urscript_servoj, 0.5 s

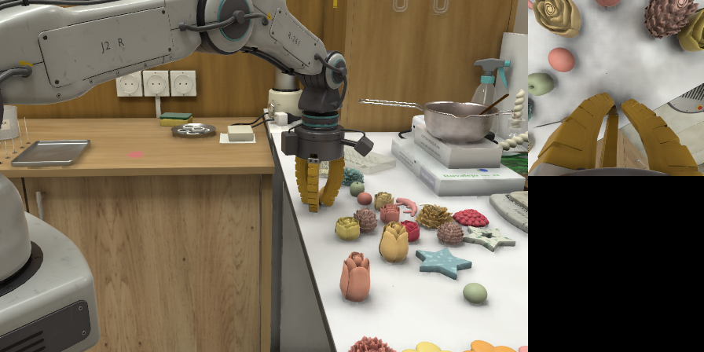R joints 0 73 44 63 -115, 644 -1 5, 0 0 -100, -91 -42 0, 14. Torso joints 431. Camera -61 -494 360, 71 62 -33, 66 -75 1
servoj([0.0022, 1.2824, 0.7665, 1.0929, -2.0101])
rq_move(219)
set_torso([0.431])

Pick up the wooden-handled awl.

servoj([0.0028, 0.9979, 1.2596, 0.6737, -1.8893])
rq_move(225)
